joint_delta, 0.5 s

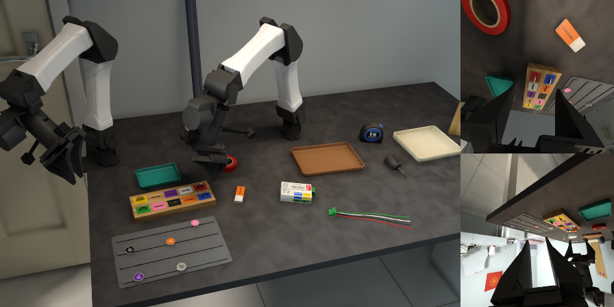R joints -45 -10 118 81 43 -113, 275 -377 126, 44 59 -67, -86 49 -13, 31. L joints 56 19 89 55 81 -29, 272 -29 85, 2 -32 -95, 100 6 0, 73. Camera 1180 -256 853, -76 23 -61, 27 96 3

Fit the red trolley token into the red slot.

L411383552575476417502
